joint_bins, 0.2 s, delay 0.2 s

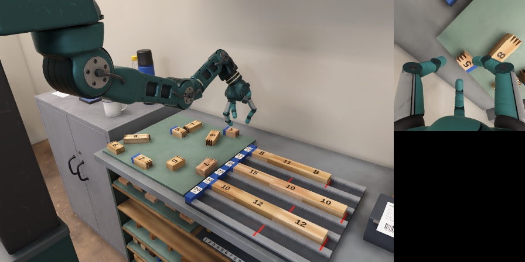R joints -9 58 48 -38 -93 -109, 675 26 88, 3 1 -100, -37 93 0, 58, tips 0 -38 153, 32 19 152, -32 18 152. Torso joints 659. Base. Camera -181 -561 579, 64 61 -46, 67 -74 -5

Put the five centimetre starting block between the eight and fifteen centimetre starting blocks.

127 128 124 128 133 128 101 128 128 128 128 128 128 128 128 128 128 128 128 128
